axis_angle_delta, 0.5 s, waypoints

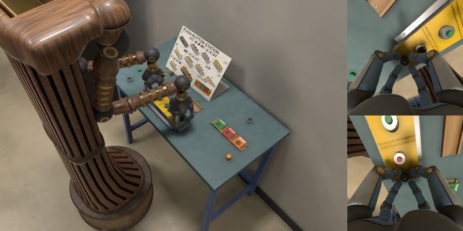R 389 -305 76, 0 1 -100, 46 -89 0, 35, tips 0 -27 179, 28 0 178, 1 27 178, -28 0 179. L 412 -50 83, 0 0 -100, 1 -100 0, 36, tips 0 28 179, 28 0 179, 0 -27 178, -28 0 179. Base. Camera -389 -1063 1458, 43 45 -78, 73 -68 1

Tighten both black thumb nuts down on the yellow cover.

right position: 0.0 0.1 0.0; rotation: -0.43 -0.22 -0.88 0.3; gripper: 3.8; thumb: 0.0 -0.3 0.1; index: 0.0 0.0 0.0; middle: 0.0 0.0 0.0; ring: 0.0 0.1 0.0
left position: 0.0 0.0 -0.4; rotation: -0.02 -0.02 1.00 10.7; gripper: 3.5; thumb: 0.0 0.0 0.0; index: 0.0 0.0 0.0; middle: 0.0 0.0 0.1; ring: 0.0 0.0 0.0
base: 0.0 0.0 0.0
